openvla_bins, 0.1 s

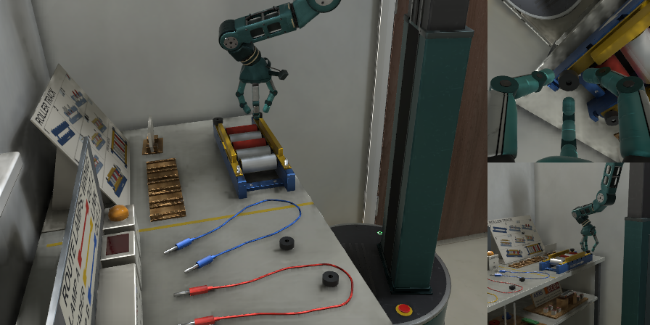R 39 -155 1417, 5 89 46, -88 25 -40, 43, tips 0 -30 152, 26 15 153, -26 15 152. Base. Camera 603, -5 -89 -46

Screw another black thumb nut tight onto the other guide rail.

128 128 128 127 92 109 75 128 128 128 128 128 128 128 128 128 128 128 128
